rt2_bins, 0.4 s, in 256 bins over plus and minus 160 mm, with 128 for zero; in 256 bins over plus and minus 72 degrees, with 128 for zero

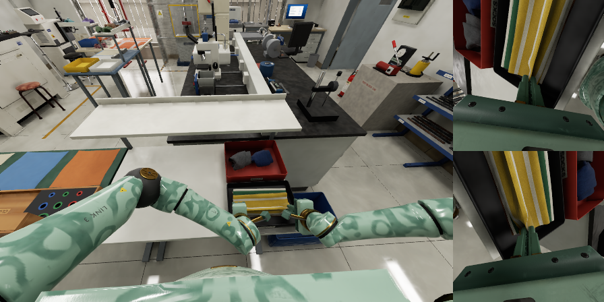R 343 -284 58, 60 5 -80, 80 -2 59, 3. L 342 -63 60, 60 -4 -80, -80 -1 -60, 3. Base. Head -3 48. Camera 112 -4 687, 67 -3 -74, -5 -100 0

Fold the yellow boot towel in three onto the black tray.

0 131 128 134 127 129 128 243 132 128 133 128 130 128 241 128 128 128 128 128
